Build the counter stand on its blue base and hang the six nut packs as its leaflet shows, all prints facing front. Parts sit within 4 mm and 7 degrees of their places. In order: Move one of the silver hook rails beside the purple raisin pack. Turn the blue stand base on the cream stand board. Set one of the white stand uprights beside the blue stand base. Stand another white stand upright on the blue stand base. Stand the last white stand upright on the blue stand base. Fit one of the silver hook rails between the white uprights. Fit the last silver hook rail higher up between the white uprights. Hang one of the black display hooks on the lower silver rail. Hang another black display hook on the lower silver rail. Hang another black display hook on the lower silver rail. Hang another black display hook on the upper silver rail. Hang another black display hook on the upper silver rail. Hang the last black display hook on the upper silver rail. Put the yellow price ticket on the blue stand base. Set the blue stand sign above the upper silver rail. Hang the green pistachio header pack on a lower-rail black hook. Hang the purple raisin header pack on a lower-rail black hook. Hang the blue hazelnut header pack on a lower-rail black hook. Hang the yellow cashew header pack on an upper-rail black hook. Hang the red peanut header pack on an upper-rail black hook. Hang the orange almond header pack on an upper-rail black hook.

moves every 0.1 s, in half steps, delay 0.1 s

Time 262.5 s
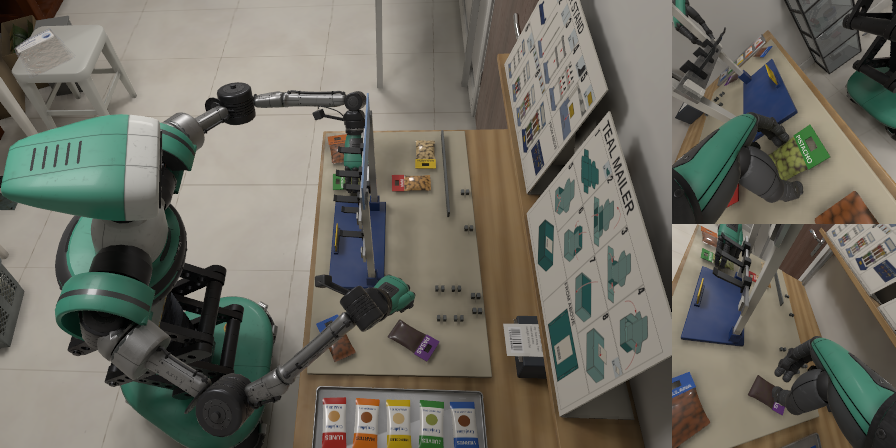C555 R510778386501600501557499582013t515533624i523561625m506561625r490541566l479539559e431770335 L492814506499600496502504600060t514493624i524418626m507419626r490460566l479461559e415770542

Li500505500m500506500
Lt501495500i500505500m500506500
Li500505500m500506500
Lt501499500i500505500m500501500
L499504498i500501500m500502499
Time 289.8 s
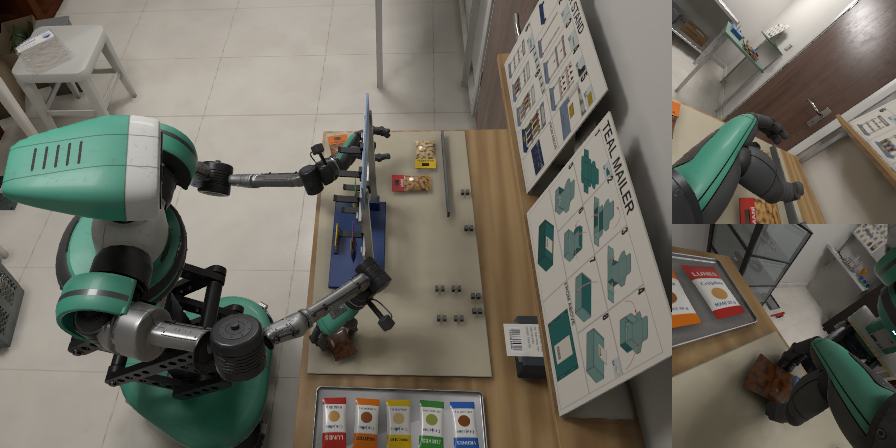C555 R481815386499600501408500460054t515510625i524579625m506579626r490541566l478539560e441744352 L515786512600498496496500400066t515494624i524414625m506413625r490459566l479461559e392816514

Rt501510499i499494499m500496498r500500498l501500498
R501496502499500498500t501514499i499492500m500494498r500500497
R500472500l501501497
R500446500m500494499r500500497
R497448503501502497500i500493499r500500497l501500497
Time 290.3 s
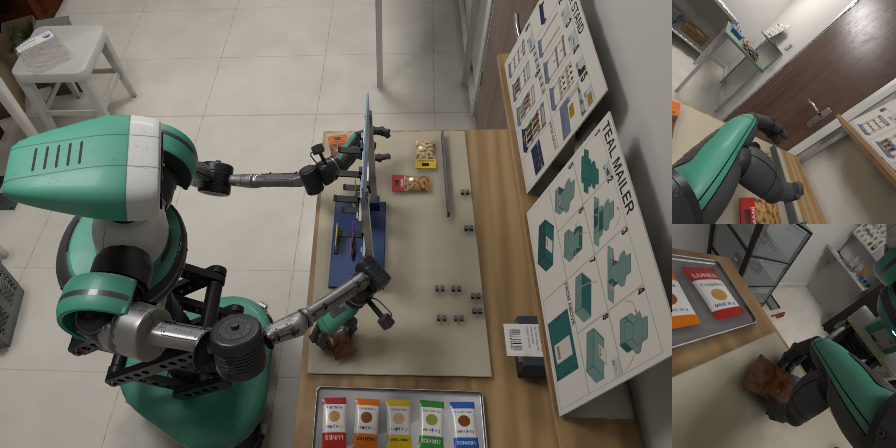C555 R481811386500600500408500460052t515511624i523578626m506578625r490541563l479539557e440741351 L515786512600499496496500400066t515494624i524414625m506413625r490459566l479461559e392816514

R493466509505506496500l500500498
R488482523510512489500r500500497l500500498
R482492534516516482500l500500498
R476494541518520477500e480482459
R473496542520522476500i499494499r499501497l500501498e477482458
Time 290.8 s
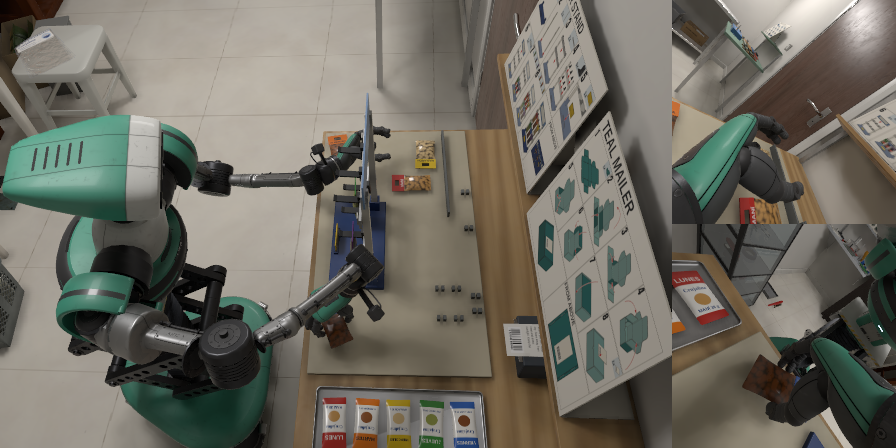C555 R478804392511599509406513470052t515511624i524577626m507578625r491540559l479540554e437737343 L515786512600499496496500400066t515494624i524414625m506413625r490459566l479461559e392816514

R475498543521522478500
R477498543523522477500
R477498538523522477500r500501499l500501499
R479492537521522478500
R479490537522524480500
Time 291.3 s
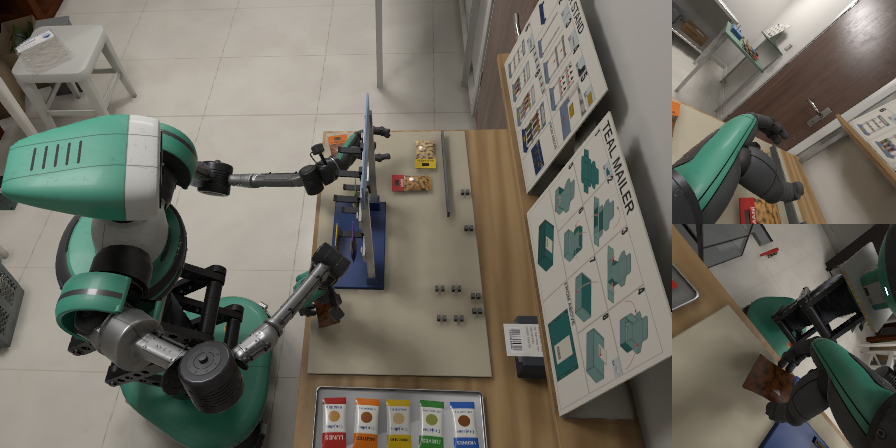C555 R473803404536591522408538495052t515511624i524577625m507578625r490542557l478541552e430736332 L515786511600499496496500400066t515494624i524414625m506413625r490459566l479461559e392816514

R481490537524524479500e476492469
R480488535524522479500
R481488532522522480500
R484488533522524480500
R484488533522524482500
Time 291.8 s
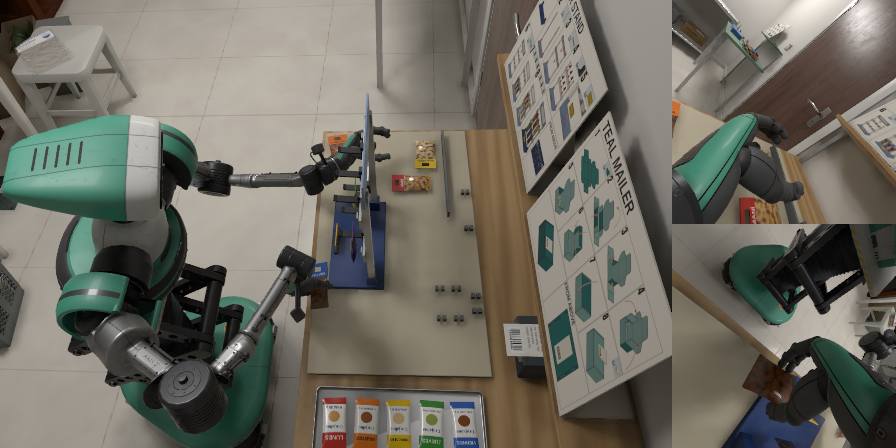C555 R468799415561574529421554527052t515511624i524577625m507578625r490542556l478541551e424734325 L515786511600498496496500400066t515494624i524414625m506413625r490459566l479461559e392816514

R484486533524524481500
R486486532524524481500
R488488533524522481500
R491490534524522481500
R493490534525522483500
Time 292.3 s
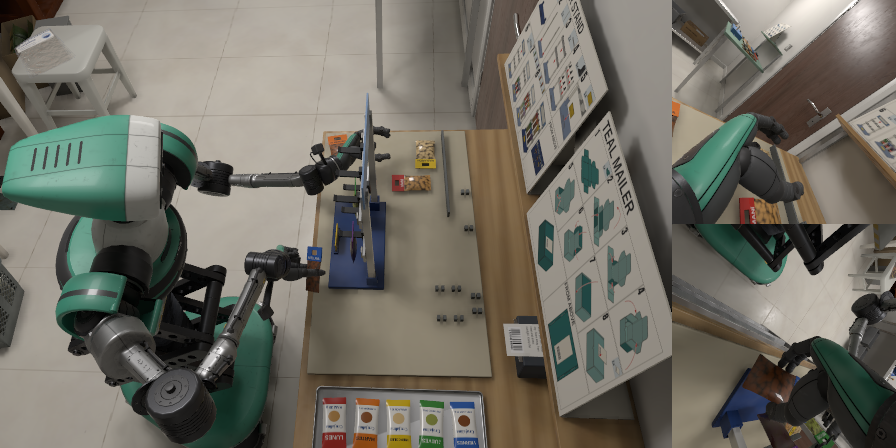C555 R466796424577557528438558553052t515511624i524577625m507578625r490542556l478541551e422733323 L515786511600498496496500400066t515494624i524414625m506413625r490459566l479461559e392816514

R495490535525522483500
R498492536527522482500
R501494537529522481500
R505494537530522483500
R508494538530520483500
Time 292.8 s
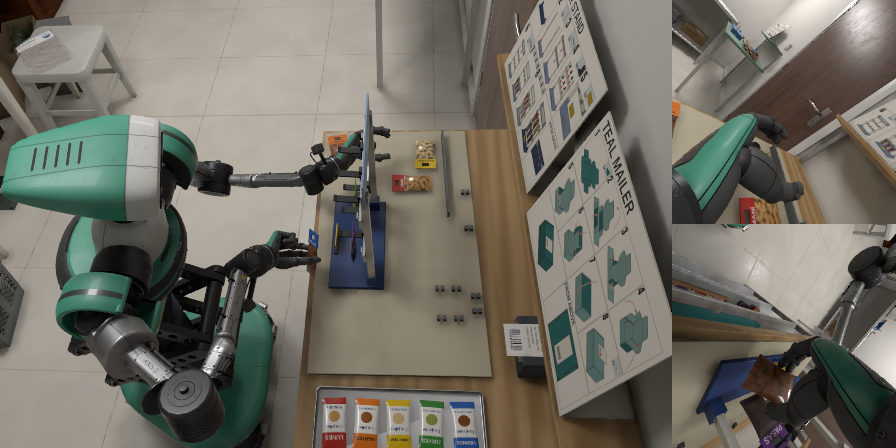C555 R466793433590537522460550577052t515511624i524577625m507578625r490542556l478541551e427744325 L515786512600499496496500400066t515494624i524414625m506413625r490459566l479461559e392816514

R510496537530520483500
R511496536530520483500
R516498537530520483500
R519498538531518482500
R520498537531518482500e513570545
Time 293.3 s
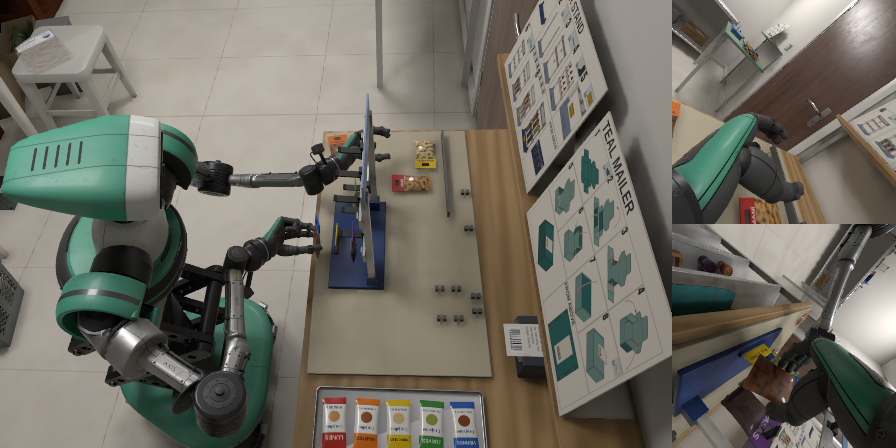C555 R470792444598516511485527595052t515511624i524577625m507578625r490542556l478541551e432764334 L515786512600499496496500400066t515494624i524414625m506413625r490459566l479461559e392816514

R522500536529520481500e511564550
R528500538527520482500
R533498536528518484500t501513499m499495499r500501499
R540498526522514486500
R540496517515510489500
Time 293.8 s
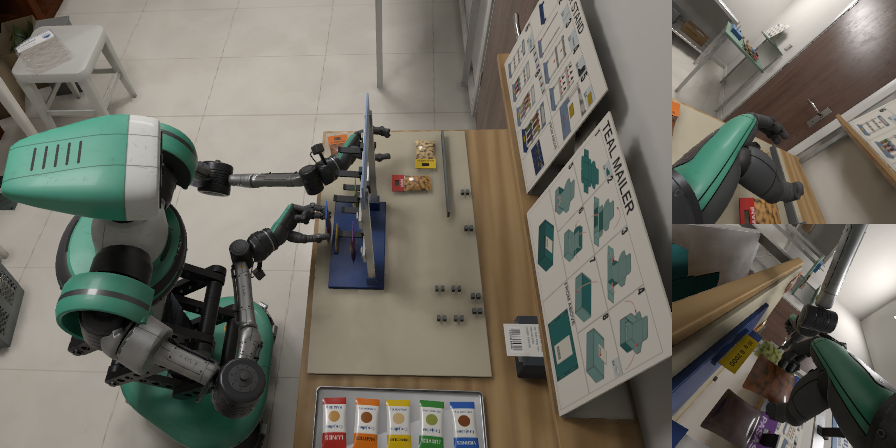C555 R479791453600501496504503600052t515511624i524577625m506578625r490543556l478542551e434779348 L515786512600499496496500400066t515494624i524414625m506413625r490459566l479461559e392816514

R526496509508504494500
R508498503
hold
R500500500
hold
R505502502497500503500
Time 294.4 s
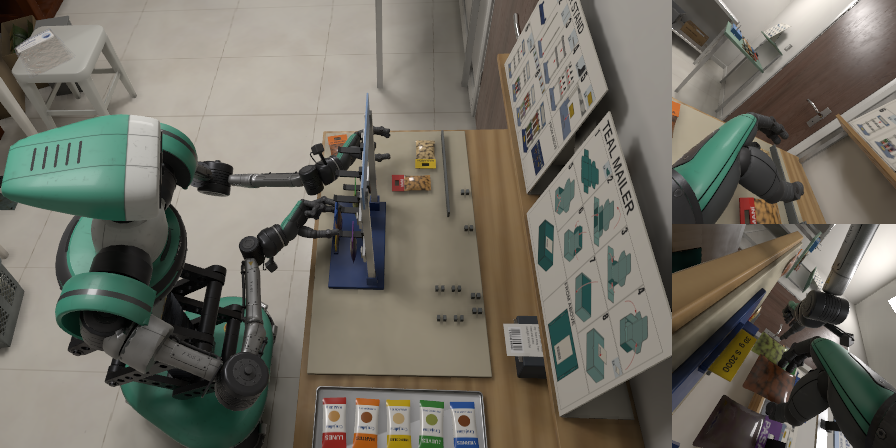C555 R482791454600499494506499600052t515511624i523577625m506578625r490543556l478541551e434781349 L515786512600499496496500400066t515494624i524414625m506413625r490459566l479461559e392816514

R513504505497500508500
R521504504
R524504500
R521508498e504492498
R518508496e504494498
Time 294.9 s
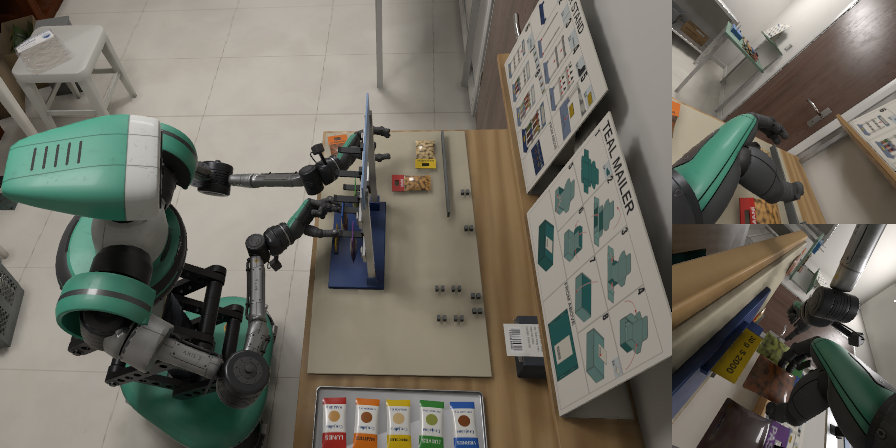C555 R487792455600502494506501600052t515511624i523577625m506578625r490543556l478542551e435779350 L515786512600499496496500400066t515494624i524414625m506413625r490459566l479461559e392816514

R510506498
hold
hold
hold
Rt501510499i500495499m500497500
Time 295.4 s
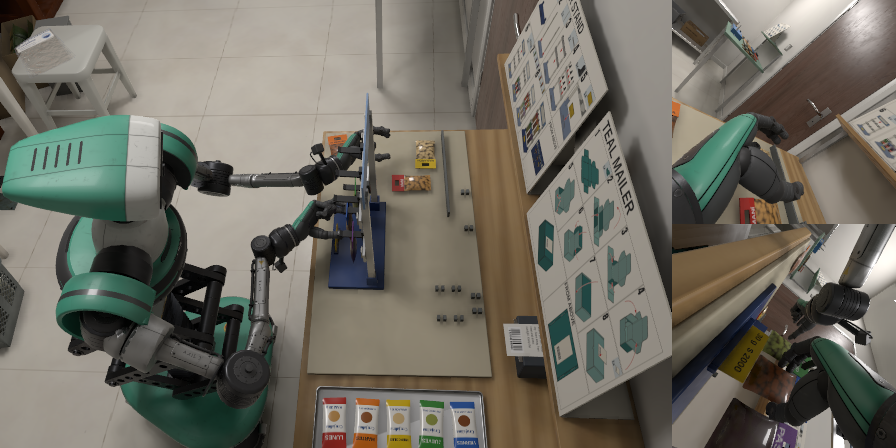C555 R488793455600502494506501600052t515511624i523578625m506578626r490543556l478541551e435779350 L515786512600498496496500400066t515494624i524414625m506413625r490459566l479461559e392816514

Rt500503500i500498500m500499500
Rt500499500i500501500m500501500
Rt500499500i500501500m500501500
Rt501498500i500502500m500502500
Rt501498500i500503500m500503500
Rt501495500i500507500m500507500r500499501l500499501
Rt500497500r500497503l500499504
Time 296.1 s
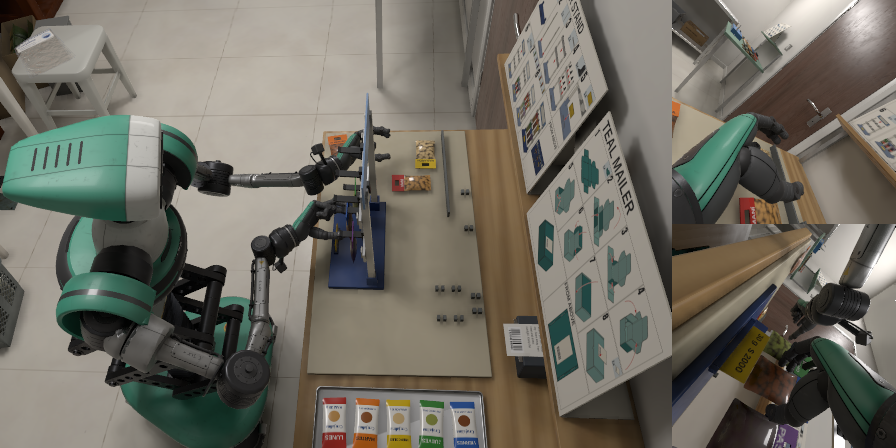C555 R488793455600502494506501600058t515508624i523581625m506581626r490543556l478541551e435779350 L515786512600499496496500400066t515494624i524414625m506413625r490459566l479461559e392816514

Rt500499500r500498506l500499503
Rt500501500i500502500l501499506
Rr500500503l501499504
Rm501501500r500500502l501499504
Rr500500502
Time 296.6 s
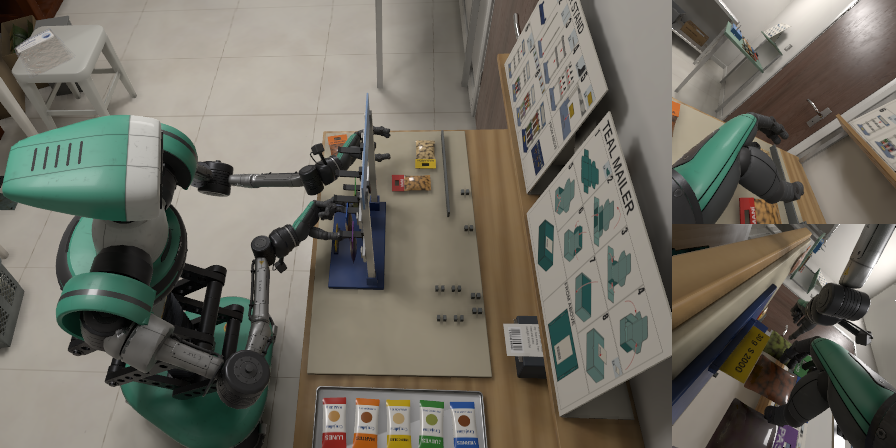C555 R488793455600502494506501600065t515506624i523587625m506586626r490540562l479539558e435779350 L515786512600499496496500400066t515494624i524414625m506413625r490459566l479461559e392816514

R499498498r500500502
R498500496r500500502
R498500496r500500502
R493498499r500500502
R478492501
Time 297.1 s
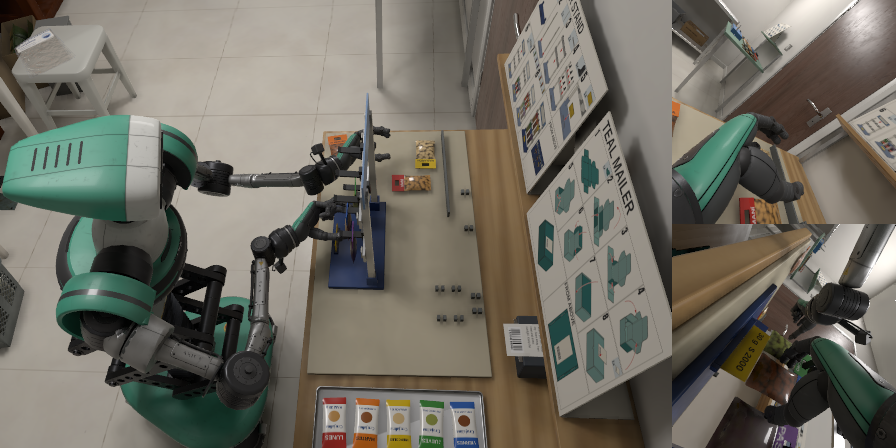C555 R488793454600502494506501600065t515506624i523587625m507587626r490540565l479539559e435779349 L515786512600499496496500400066t515494624i524414625m506413625r490459566l479461559e392816514

R466484502
R466472502
R472466501
R484476503
hold
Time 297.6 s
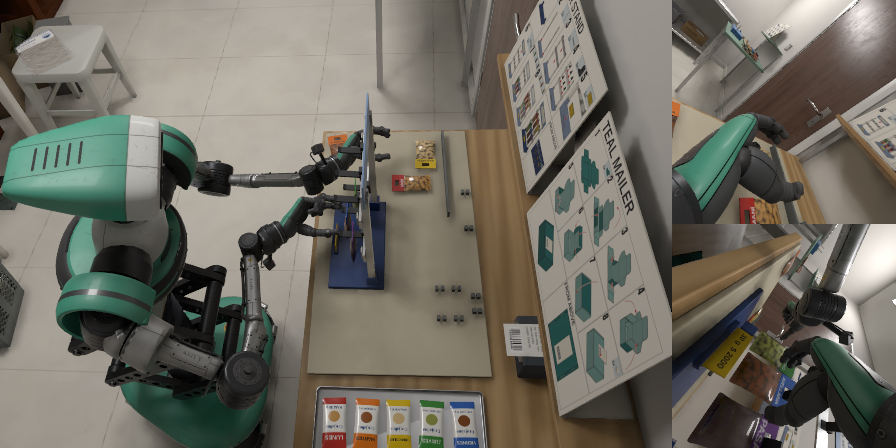C555 R481787454600502494506501600065t515506624i523587625m507587626r490540566l479539559e435779350 L515786512600498496496500400066t515494624i524414625m506413625r490459566l479461559e392816514

R500498500
hold
hold
hold
hold
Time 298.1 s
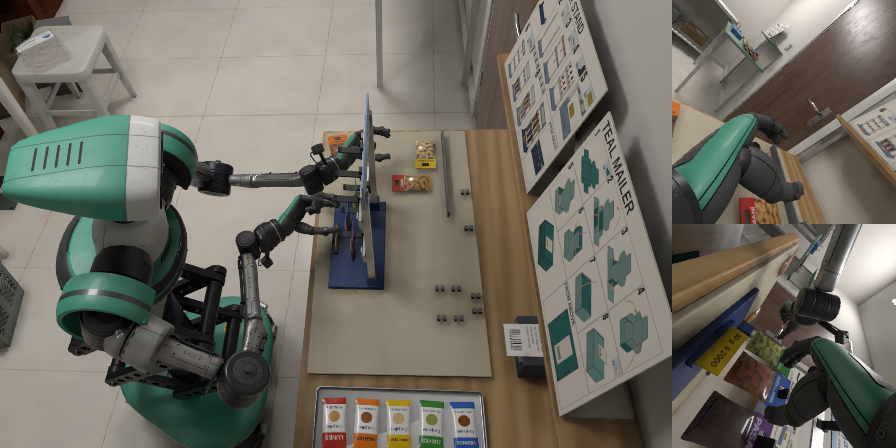C555 R480787455600502494506501600065t515506624i523587625m507587626r490540566l479539559e436779350 L515786512600499496496500400066t515494624i524414625m506413625r490459566l479461559e392816514

R500494500t500506500i500495500m500494500
R502488499t500511500i500489500m500489500
R502484499501498497500t500512500i500488500m500488500
R502484499t500511500i500488500m500488500e502486495
R504486498t500509500i500495500m500494500e505486496
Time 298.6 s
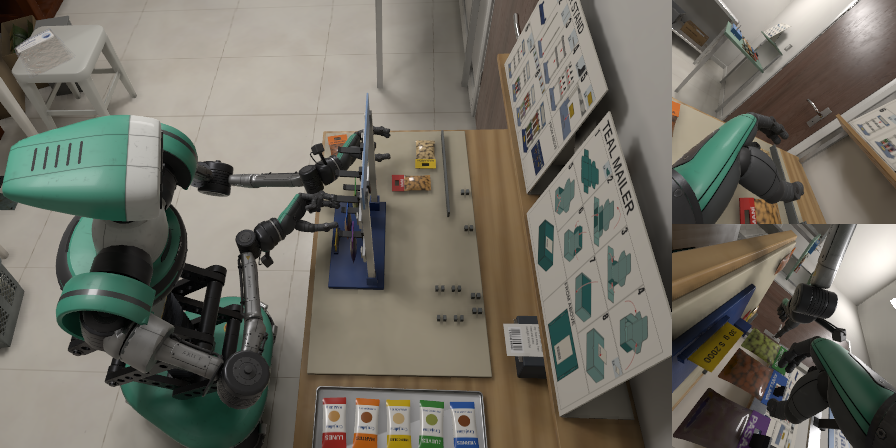C555 R481784454600501495505500600040t515519625i523574625m507574626r490540566l479539559e436777349 L515786512600498496496500400066t515494624i524414625m506413625r490459566l479461559e392816514

R504486498t500502500i500495500m500495500
R506490499499498498500t500503500
R510490498t500502499m500497499
R513494499t500502500m500499500
R514498498
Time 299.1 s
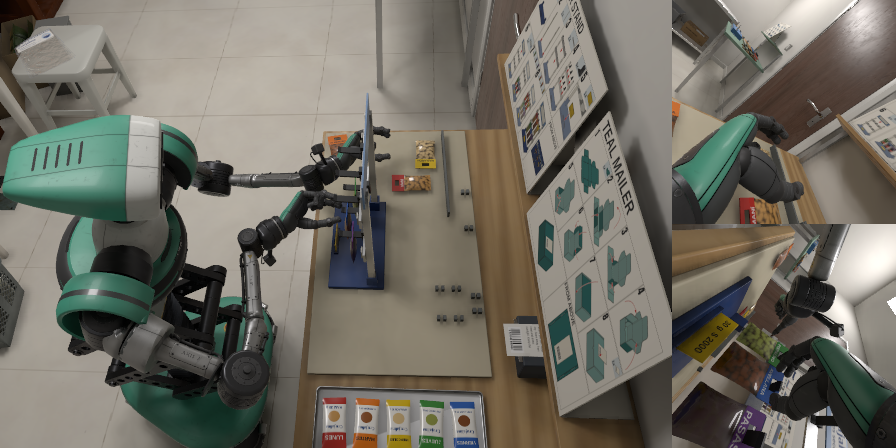C555 R483781454600500496504501600030t515524624i523569625m507568625r490540566l479539559e436775348 L515786511600499496496500400066t515494624i524414625m506413625r490459566l479461559e392816514

R515500500m500501500
R517500499
R517500499
R516500497
R514500498
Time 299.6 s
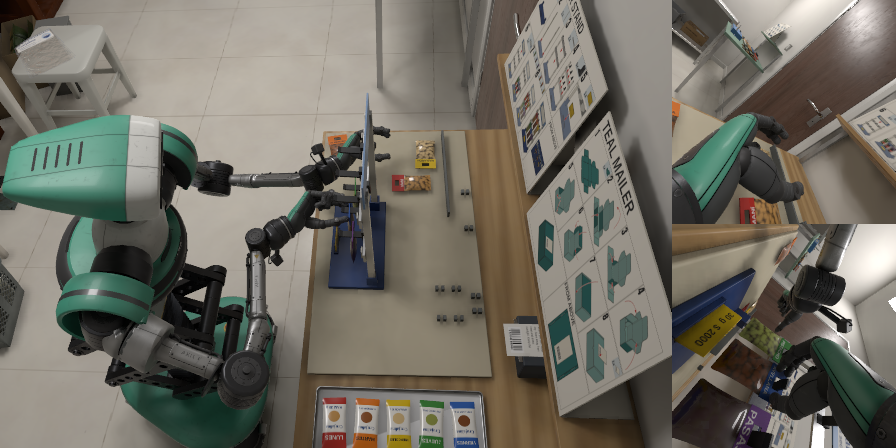C555 R488782454600500496504501600030t515524625i523569625m507569625r490540566l479539559e436775348 L515786512600499496496500400066t515494624i524414625m506413625r490459566l479461559e392816514

R514500498
hold
R498498501
R477498503
R460500502e499502503
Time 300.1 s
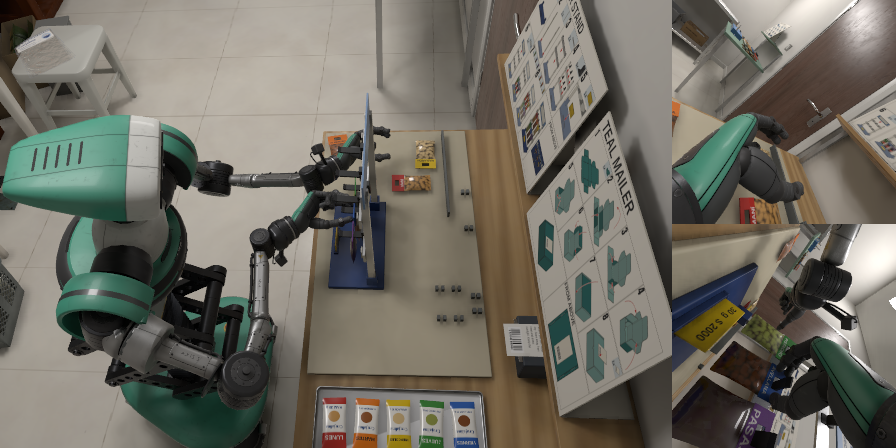C555 R487782454600500496504501600030t515524625i523569625m507569625r490540566l479539559e436775348 L515786512600499496496500400066t515494624i524414625m506413625r490459566l479461559e392816514

R455500502e500504504
R460498502e500506504
R475500502e500504504
hold
hold
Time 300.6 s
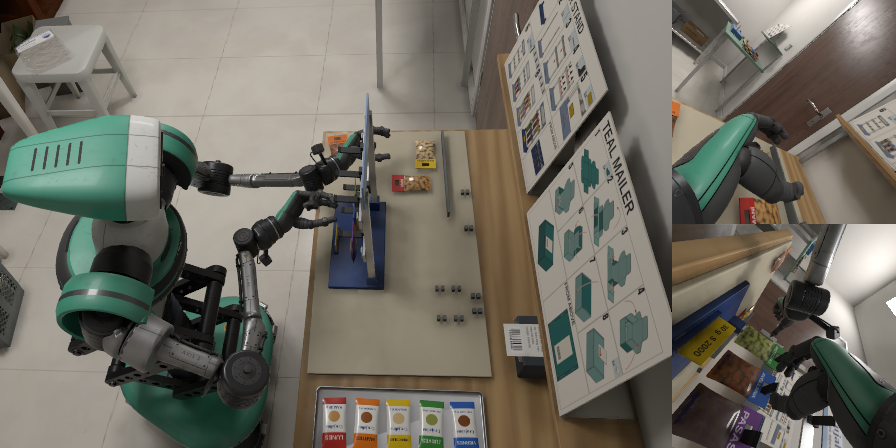C555 R480781454600500496504501600030t515524625i523569625m507569625r490540566l479539559e436775348 L515786512600498496496500400066t515494624i524414625m506413625r490459566l479461559e392816514

hold
hold
hold
hold
hold
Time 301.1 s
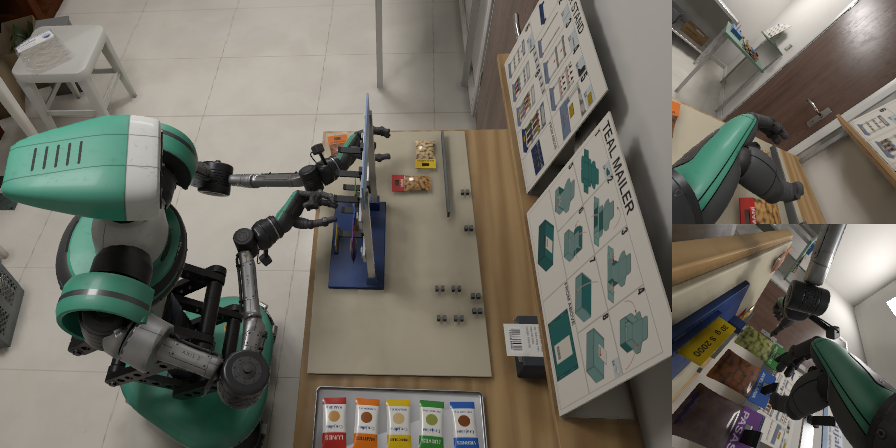C555 R480781454600500496504501600030t515524625i523569625m507569625r490540566l479539559e436776349 L515786512600499496496500400066t515494624i524414625m506413625r490459566l479461559e392816514

hold
R494498485509508505500 L501502517505510502500t500499500
R489496470517514508500 L504504533511520506500
R487494460522518510500 L504504544517526508500
R487494455523520514500 L505506546519530509500
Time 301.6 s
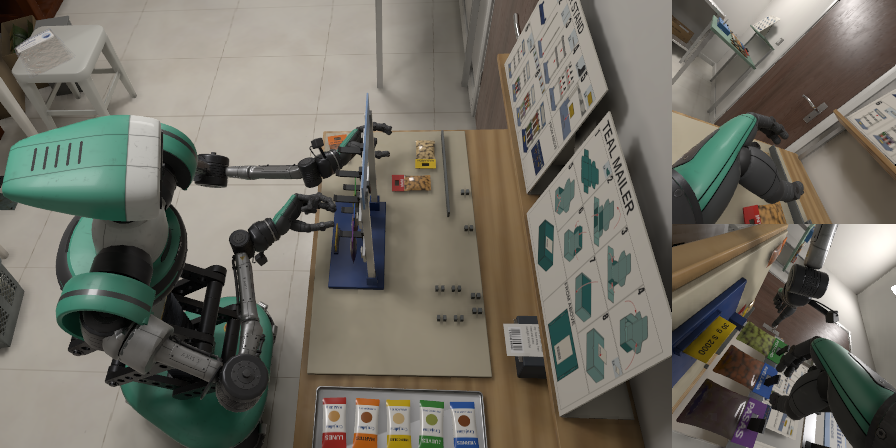C555 R478781449599506488513491599030t515524625i523569625m507569625r490540566l479539559e434779347 L516787517599503484484508402065t515493624i524414625m506413625r490459566l479461559e387812524

R486496454524522516500e487520490 L507506547520530511500
R488494453525524513500e488518492 L509506546518530512500
R492494451525524513500e487518490 L511506545520530511500e485422572
R493494453526522515500 L512506543520530511500e494408570
R495494454524522516500 L513506540520530511500e505402561
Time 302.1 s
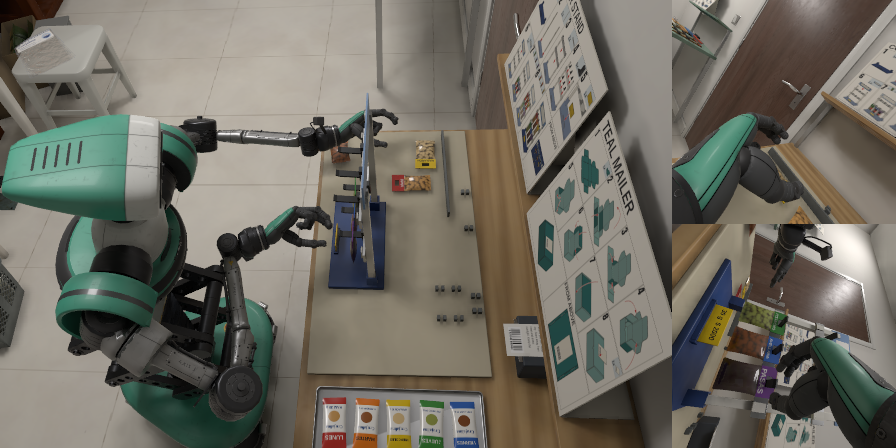C555 R475780434592527471537469588030t515524625i523569625m507569625r490540566l479539559e430784343 L519789529588519456452523415065t515493624i524414625m506413625r490459566l479461559e382792544

R497494453524522516500 L517508539521528513500e512408547
R499496452524522516500 L520508535523528512500e521424532
R503496453524520516500 L521508532523528512500e524440520
R508496453524520516500 L522508530523526514500
R512494451524520516500 L525508526523524514500
